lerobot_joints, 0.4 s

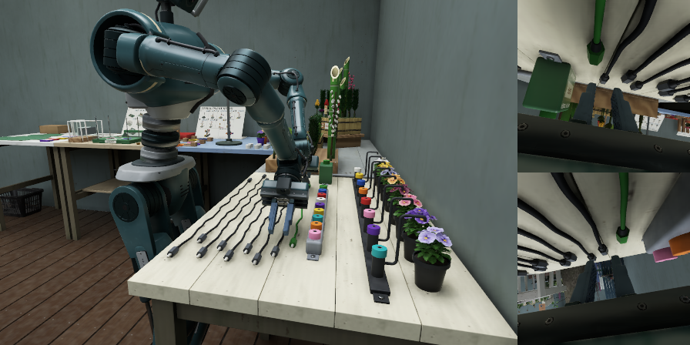R joints 80 15 -128 87 71 -103 -9, 408 -242 42, 0 -81 -59, 100 1 -1, 23. L joints 84 22 -135 91 70 -96 -9, 407 304 41, -1 80 -59, -100 -1 0, 23. Torso joints 494. Base. Camera 527 -896 322, -24 95 -22, 97 24 0
{"right_j1.pos": 79.6, "right_j2.pos": 14.6, "right_j3.pos": -128.0, "right_j4.pos": 86.6, "right_j5.pos": 70.9, "right_j6.pos": -102.8, "right_j7.pos": -8.9, "right_grip.pos": 21, "left_j1.pos": 84.0, "left_j2.pos": 21.6, "left_j3.pos": -134.8, "left_j4.pos": 91.5, "left_j5.pos": 69.7, "left_j6.pos": -96.2, "left_j7.pos": -9.3, "left_grip.pos": 21, "t1.pos": 494.2, "forward.pos": 0.0, "left.pos": 0.0, "turn_left.pos": 0.0}

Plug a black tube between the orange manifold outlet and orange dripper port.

{"right_j1.pos": 78.2, "right_j2.pos": 16.5, "right_j3.pos": -129.7, "right_j4.pos": 85.5, "right_j5.pos": 68.6, "right_j6.pos": -100.0, "right_j7.pos": -9.7, "right_grip.pos": 21, "left_j1.pos": 80.5, "left_j2.pos": 26.1, "left_j3.pos": -132.8, "left_j4.pos": 90.5, "left_j5.pos": 63.6, "left_j6.pos": -96.0, "left_j7.pos": -11.7, "left_grip.pos": 21, "t1.pos": 494.9, "forward.pos": 0.0, "left.pos": 0.0, "turn_left.pos": 0.0}
